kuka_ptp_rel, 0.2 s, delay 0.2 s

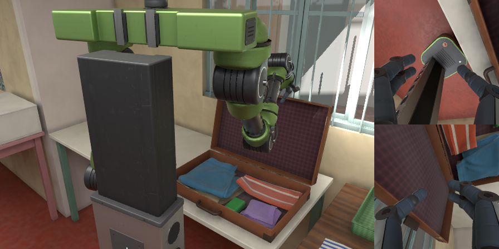R joints -3 37 101 -10 -90 -148, 705 -176 1223, 22 21 -95, -88 46 -10, 34, tips 0 -25 145, 12 26 146, -12 26 146. L joints 9 -26 132 27 -93 128, 297 221 953, -18 9 -98, 64 -75 -18, 69, tips 0 44 145, 12 -43 147, -12 -42 146. Torso joints 739. Base. Camera -680 -507 1699, 79 47 -39, 50 -86 -2

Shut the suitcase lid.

R: PTP_REL {A1 -0.73, A2 4.58, A3 -5.81, A4 0.82, A5 0.54, A6 -1.59}
R: GRIP(34.1)
L: GRIP(69.3)
